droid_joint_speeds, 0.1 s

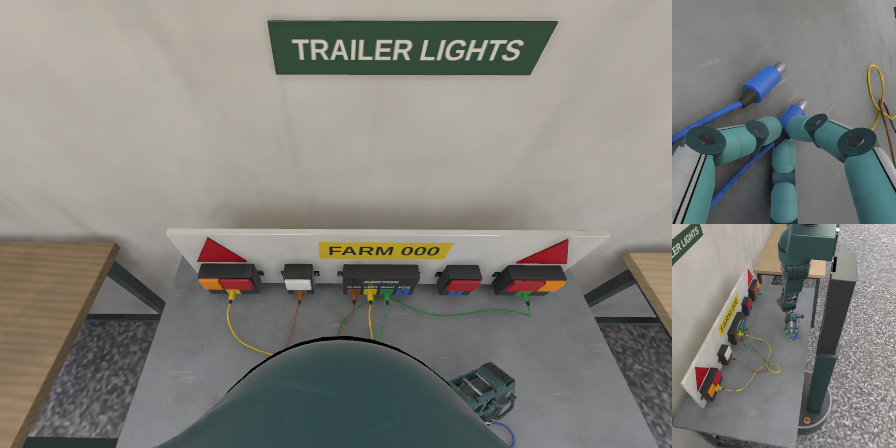R joints 66 20 40 -28 -96 -121, 123 -176 17, -19 80 -57, 78 48 41, 7, tips 0 -12 152, 10 6 153, -11 6 152. Torso joints 835. Base. Camera 102 4 900, 58 3 -81, 5 -100 0

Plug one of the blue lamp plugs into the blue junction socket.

[0.00, -0.05, 0.14, 0.00, -0.08, -0.04, 1.00, 0.000, 0.000, 0.000, 0.000, 0.000, 0.000, 0.000, 0.000, 0.000, 0.000, 0.000, 0.000, 0.00]
